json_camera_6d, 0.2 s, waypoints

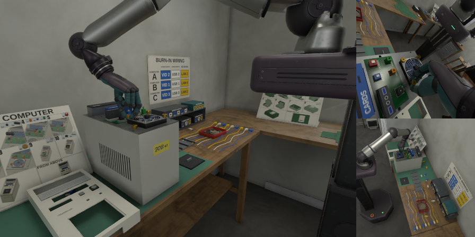R -162 -16 628, 0 96 26, 100 1 -7, 10, tips 15 35 125, 24 59 126, 7 60 126, -10 40 66, -21 39 59. Base. Camera 422, 0 -97 -26
{"arm": {"position": [-0.162, -0.016, 0.628], "rotation": [0.071, -0.264, 0.962, 0.997, 0.014, -0.070], "gripper": 0.010, "thumb": [0.015, 0.035, 0.125], "index": [0.024, 0.059, 0.126], "middle": [0.007, 0.060, 0.126], "ring": [-0.010, 0.040, 0.066], "little": [-0.021, 0.039, 0.059]}, "base": [0.000, 0.000, 0.000]}

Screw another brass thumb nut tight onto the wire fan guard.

{"arm": {"position": [-0.162, -0.016, 0.628], "rotation": [0.427, -0.238, 0.873, 0.904, 0.114, -0.411], "gripper": 0.000, "thumb": [0.016, 0.047, 0.121], "index": [0.022, 0.052, 0.123], "middle": [0.006, 0.055, 0.123], "ring": [-0.010, 0.040, 0.063], "little": [-0.020, 0.039, 0.056]}, "base": [0.000, 0.000, 0.000]}
